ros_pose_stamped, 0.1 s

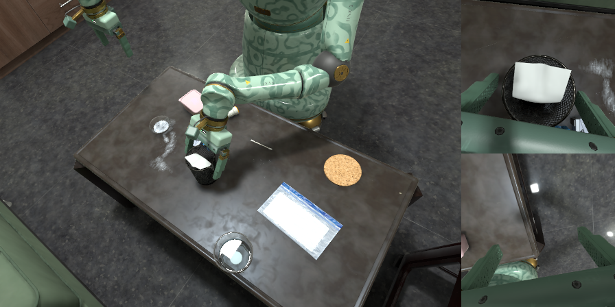R 505 -345 175, 0 0 -100, 0 -100 0, 110. L 656 115 75, 49 -8 -87, -17 -98 -1, 110. Camera 888 472 744, -37 -39 -84, -58 81 -11
right_pose: {position: {x: 0.5050, y: -0.3446, z: 0.1750}, orientation: {x: 1.000, y: 0.000, z: -0.002, w: 0.000}}
right_gripper: {position: 0.1100}
left_pose: {position: {x: 0.6560, y: 0.1150, z: 0.0749}, orientation: {x: 0.963, y: -0.085, z: 0.256, w: 0.019}}
left_gripper: {position: 0.1100}

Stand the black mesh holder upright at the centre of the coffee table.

right_pose: {position: {x: 0.5048, y: -0.3445, z: 0.1752}, orientation: {x: 1.000, y: 0.000, z: -0.002, w: 0.000}}
left_pose: {position: {x: 0.6621, y: 0.1139, z: 0.0639}, orientation: {x: 0.962, y: -0.085, z: 0.258, w: 0.021}}
